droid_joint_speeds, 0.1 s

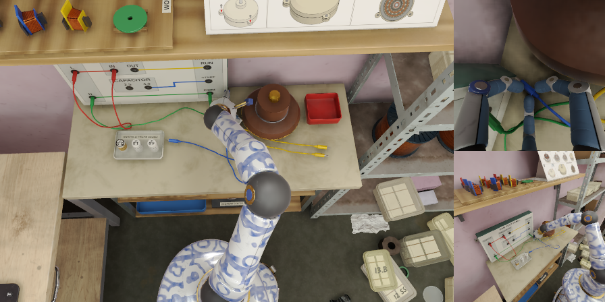R joints 42 35 48 104 108 -33 67, 645 -87 9, 54 -17 -82, -79 24 -57, 20, tips 0 -19 133, 16 9 133, -16 8 132. Torso joints 478. Base. Camera 55 -16 1129, 36 -4 -93, -13 -99 -1

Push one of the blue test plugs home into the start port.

[-0.01, 0.00, -0.02, 0.02, -0.02, 0.01, 0.03, 0.85, 0.000, 0.000, 0.000, 0.000, 0.000, 0.000, 0.000, 0.000, 0.000, -0.001, 0.000, 0.000, 0.00]
